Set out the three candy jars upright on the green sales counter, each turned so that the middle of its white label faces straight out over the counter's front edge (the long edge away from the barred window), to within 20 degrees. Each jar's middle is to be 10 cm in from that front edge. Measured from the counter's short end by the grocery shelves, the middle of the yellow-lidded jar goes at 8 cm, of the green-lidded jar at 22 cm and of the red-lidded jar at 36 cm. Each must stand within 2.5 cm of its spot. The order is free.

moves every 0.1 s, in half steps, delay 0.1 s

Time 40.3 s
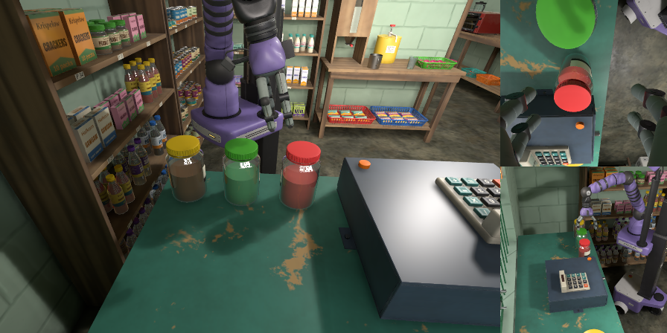C534 R516557388528596498506500600109t518438646i518562647m482562647r482438646e479485470

hold
hold
hold
hold
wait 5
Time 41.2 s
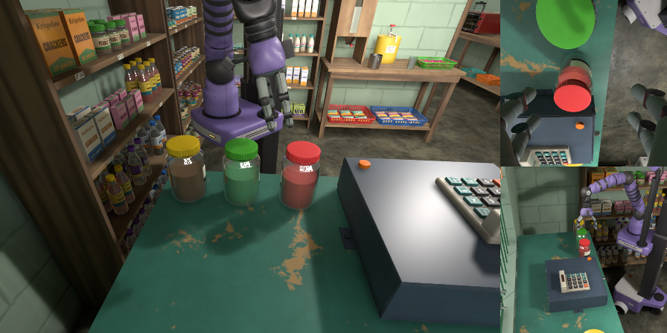C534 R516557388528596498506500600109t518438646i518562647m482562647r482438646e479485470

hold
hold
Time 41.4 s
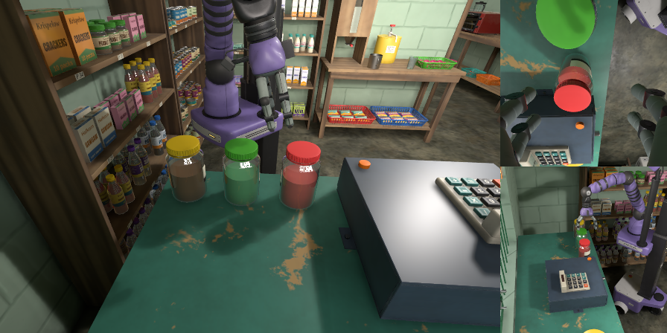C534 R516557388528596498506500600109t518438646i518562647m482562647r482438646e479485470

done
